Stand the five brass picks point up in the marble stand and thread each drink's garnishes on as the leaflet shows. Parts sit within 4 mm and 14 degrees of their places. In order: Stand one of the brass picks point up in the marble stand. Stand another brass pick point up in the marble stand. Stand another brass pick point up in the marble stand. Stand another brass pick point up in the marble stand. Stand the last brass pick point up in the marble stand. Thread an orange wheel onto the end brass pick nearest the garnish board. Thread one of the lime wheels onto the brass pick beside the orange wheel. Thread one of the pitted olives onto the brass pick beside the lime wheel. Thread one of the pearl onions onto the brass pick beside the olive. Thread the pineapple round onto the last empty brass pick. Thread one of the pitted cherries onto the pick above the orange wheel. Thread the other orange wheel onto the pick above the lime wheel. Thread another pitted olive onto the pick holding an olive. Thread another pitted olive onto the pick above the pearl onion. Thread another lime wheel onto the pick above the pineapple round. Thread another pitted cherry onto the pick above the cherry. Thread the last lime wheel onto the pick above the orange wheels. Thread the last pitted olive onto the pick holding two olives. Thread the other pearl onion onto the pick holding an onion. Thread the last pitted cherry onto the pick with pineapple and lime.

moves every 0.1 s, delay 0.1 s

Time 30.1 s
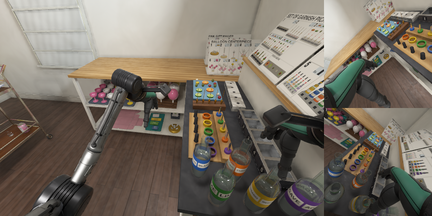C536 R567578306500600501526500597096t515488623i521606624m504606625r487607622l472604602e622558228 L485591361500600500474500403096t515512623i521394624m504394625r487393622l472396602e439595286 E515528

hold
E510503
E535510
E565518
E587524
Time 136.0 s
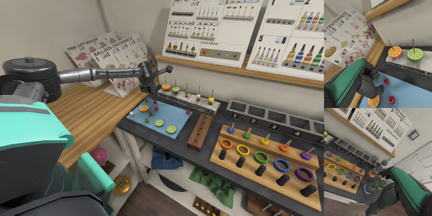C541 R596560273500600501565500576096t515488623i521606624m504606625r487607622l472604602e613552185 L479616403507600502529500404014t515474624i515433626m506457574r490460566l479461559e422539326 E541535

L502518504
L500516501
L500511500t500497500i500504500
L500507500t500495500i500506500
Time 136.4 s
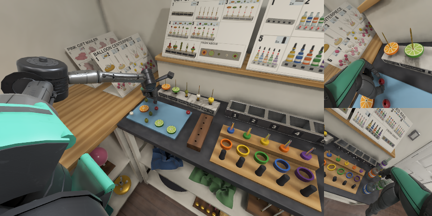C541 R596560273500600501565500576096t515488623i521606624m504606625r487607622l472604602e613552185 L479623404507600502529500404014t515473624i515433626m506457574r490460566l479461559e424540327 E541535

L500504499i500506500
Lt500496500i500507500
L500500500t501499500i501504499
Lt501496499i501505498m500500498r500499498l500500498
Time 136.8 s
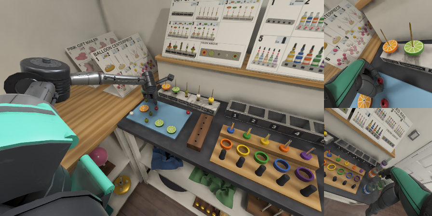C541 R596560273500600501565500576096t515488623i521606624m504606625r487607622l472604602e613552185 L479624404507600502529500404008t515470625i515438626m506457574r490460566l479461559e425541327 E541535

Lm500500497r500500497
Lt500492498i500506499m500500497r500500497l500500497
Lt500493499m500500497r500500497
L500498500
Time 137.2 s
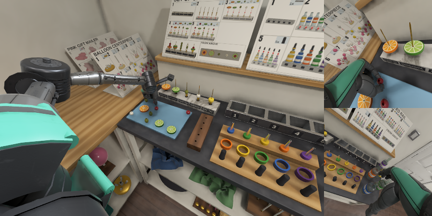C541 R596560273500600501565500576096t515488623i521606624m504606625r487607622l472604602e613552185 L479625404507600502529500404007t515470624i515439626m506457571r490460563l479461557e425541327 E541535

L500490500i501507498m500500498r500499498l500499499
L500479500
L504466504
L507457510
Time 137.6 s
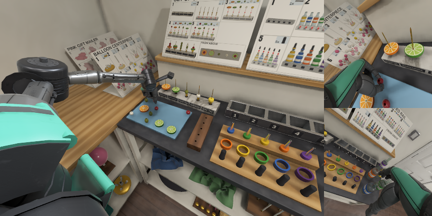C541 R596560273500600501565500576096t515488623i521606624m504606625r487607622l472604602e613552185 L480619404507600502529500404007t515470625i515440626m506456569r490459561l478460555e423539326 E541535

L513452517
L517453523e519487509
L522459529
L523465532
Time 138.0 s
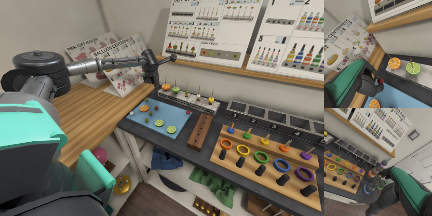C541 R596560273500600501565500576096t515488623i521606624m504606625r487607622l472604602e613552185 L485600413507600502529500404007t515470625i515440626m506456569r490459561l478460555e430534330 E541535

L520477527
L515487521
L508496511
L503498504
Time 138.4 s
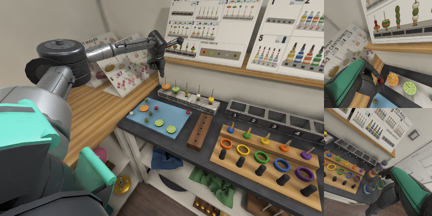C541 R596559273500600501565500576096t515488623i521606624m504606625r487607622l472604602e613552185 L493592423506600501529500404007t515470625i515440626m506456569r490459561l478460555e442533333 E541535

hold
hold
L504501506
L507503512
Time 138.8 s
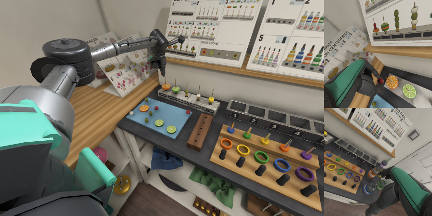C541 R596559273500600501565500576096t515488623i521606624m504606625r487607622l472604602e613552185 L493592424507600502529500404007t515470625i515440626m506456569r490459561l478460555e443533333 E541535

L507504511
L504505507t502493498i501505498m500500499
L502505503
L499506500
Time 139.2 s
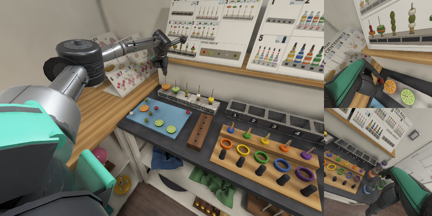C541 R596559273500600501565500576096t515488623i521606624m504606625r487607622l472604602e613552185 L495594427506600502529500404006t515469625i516439626m506456568r490459561l478460555e448535334 E541535

L499507499
L500510500
L501514500
L500518500
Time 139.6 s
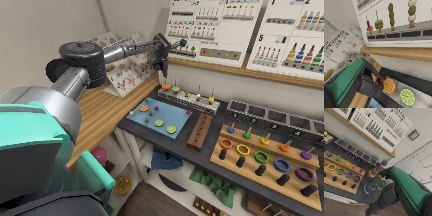C541 R596559273500600501565500576096t515488623i521606624m504606625r487607622l472604602e613552185 L496598427507600502529500404006t516469625i516439626m506456568r490459561l478460555e449536334 E541535

L499521500e503505500
L500522500e505505500
L500520499
L500518499t500496499i501505499
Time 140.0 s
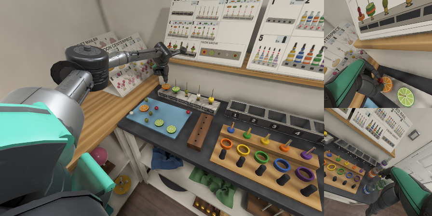C541 R596559273500600501565500576096t515488623i521606624m504606625r487607622l472604602e613552185 L495607427506600502529500404006t516469625i516439626m506456568r490459561l478460555e450539334 E541535

L500513500t500499500i500502500
L500508500t500501500i500499500
L500503500t500501500i500499500
Lt500502500i500498500
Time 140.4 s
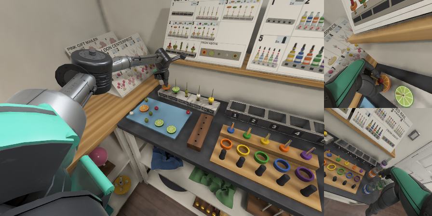C541 R596560273500600501565500576096t515488623i521606624m504606625r487607622l472604602e613552185 L495611427507600502529500404009t515471625i516438626m506456568r490459561l478460555e451541334 E541535

Lt500502500i499497500
Lt500505500i499494500m500500501r500500501l500500501
Lt500503500m500500502r500500502l500500502
Li500497500
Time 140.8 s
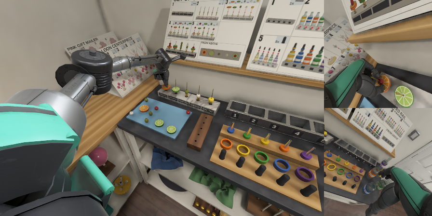C541 R596560273500600501565500576096t515488623i521606624m504606625r487607622l472604602e613552185 L495611427507600502529500404015t515475625i515433626m506456569r490459562l478460556e451541334 E541535

Li500500499m500500502r500500502l500500502
L500497500m500500502r500500502
L500489499m500500502r500500502
L498482498t500502499i500497500m500500502l501500501
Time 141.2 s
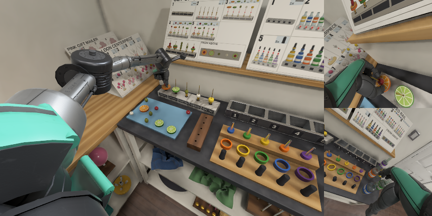C541 R596560273500600501565500576096t515488623i521606624m504606625r487607622l472604602e613552185 L495610427507600502529500404015t515475625i515433625m507457571r490459565l478460558e451540334 E541535

L493481493t500508499i500491500m500500502r500500501
L487484486t500513500i500486500m500500502l500501501
L478489476l500501501
L470495468t500507500
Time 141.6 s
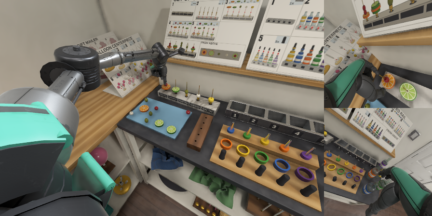C541 R596560273500600501565500576096t515488623i521606624m504606625r487607622l472604602e613552185 L490603422506600502529500404033t515486624i515420625m507457574r490459566l478461559e440537333 E541535

L467505463
L467512462
L467517461
L467518462
